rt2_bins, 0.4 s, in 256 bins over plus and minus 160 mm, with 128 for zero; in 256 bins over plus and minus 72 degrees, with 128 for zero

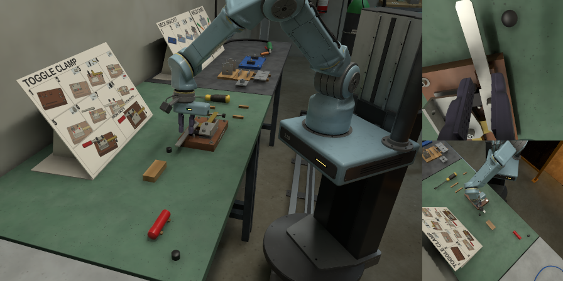R 556 -84 908, 11 13 -99, 78 -63 0, 20. Base. Camera 823 767 1363, -34 -80 -49, -92 39 1

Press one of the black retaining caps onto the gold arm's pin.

0 140 136 150 126 129 178 168 128 128 128
